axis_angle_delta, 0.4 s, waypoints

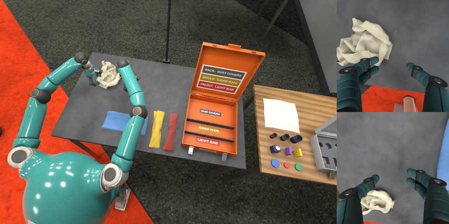R 692 -128 133, 12 0 -99, -99 1 -12, 60, tips 0 -39 146, 12 38 147, -12 38 147. L 690 114 131, 13 -1 -99, -99 0 -13, 60, tips 0 39 145, 12 -38 147, -12 -38 146. Base. Camera 20 -466 1124, 46 4 -89, 17 -98 5

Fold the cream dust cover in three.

right position: 0.0 0.0 0.0; gripper: 6.1; thumb: 0.0 0.0 0.0; index: 0.0 0.1 0.0; middle: 0.0 0.1 0.0
left position: 0.0 0.0 0.0; gripper: 6.1; thumb: 0.0 0.1 0.0; index: 0.0 0.0 0.0; middle: 0.0 -0.1 0.0
base: 5.8 4.6 -0.2
